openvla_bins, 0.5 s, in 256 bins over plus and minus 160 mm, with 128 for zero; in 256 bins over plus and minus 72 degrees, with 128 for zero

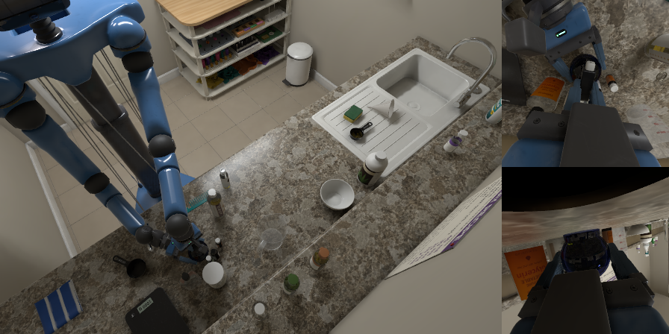R -222 352 1167, 93 34 15, 23 -84 50, 84. L -224 305 1089, 5 52 85, 73 -60 33, 20. Base. Camera 1215, -4 -52 -86

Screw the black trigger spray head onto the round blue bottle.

128 128 128 128 128 128 212 128 128 128 128 128 128 135 128 128 128
